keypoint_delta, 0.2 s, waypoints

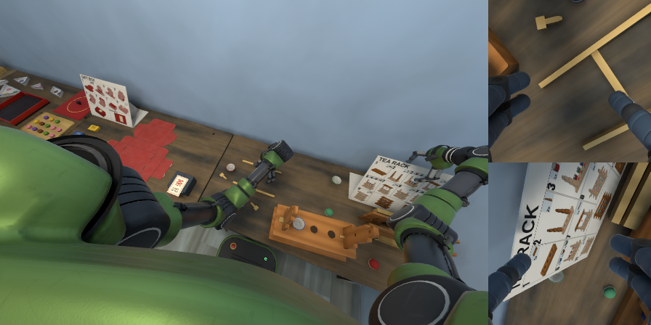R 770 650 346, 7 100 6, 5 6 -100, 73, tips 0 -46 146, 12 45 146, -12 45 146. L 104 793 387, -9 96 -28, -47 20 86, 73, tips 0 46 145, 12 -44 147, -12 -45 147. Base. Camera 1720, 0 86 51, 100 0 0

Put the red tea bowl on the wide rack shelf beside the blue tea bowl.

R501499500499501496499500505t500500500i500500500m500502500 L407535551496499515525512521t500500500i500500500m500500500 B500501500
